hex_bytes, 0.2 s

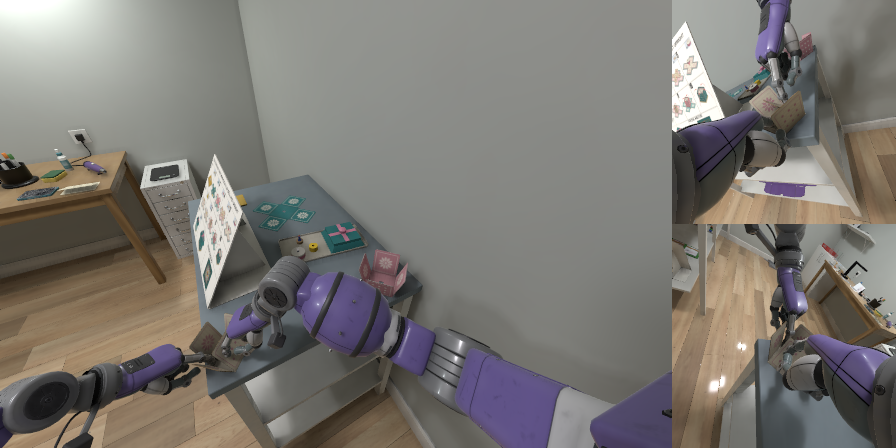R -167 528 261, 11 99 0, -99 11 8, 0, tips 33 78 95, 29 111 120, 5 40 64, -10 38 59. L -319 574 208, 10 99 4, -54 9 -84, 0, tips 33 -78 94, 29 -110 121, 6 -41 64, -10 -38 59. Base. Camera 576, 0 60 80, 100 0 0

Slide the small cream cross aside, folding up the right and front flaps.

7F3863841800800800FFF8008008008007F5812800800800800800800800800800800800800FFF800800800800800800800800800800800800800800800
